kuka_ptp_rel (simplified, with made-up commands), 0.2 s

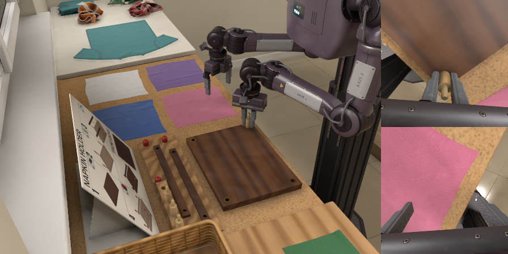R joints -29 -7 19 126 21 -98 24, 271 -339 61, 0 0 -100, -90 -43 0, 110. L joints 5 4 -71 100 38 -100 78, 258 -83 40, 0 0 -100, 71 -71 0, 19. Torso joints 794. Base. Camera 763 900 814, -23 -78 -58, -95 32 -5

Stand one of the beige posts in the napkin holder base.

R: PTP_REL {A1 -0.06, A2 -0.10, A3 0.06, A4 0.04, A5 0.00, A6 0.07, A7 -0.10}
L: PTP_REL {A1 0.23, A2 0.11, A3 -0.19, A4 0.33, A5 0.03, A6 -0.34, A7 0.19}
L: GRIP(0.0)
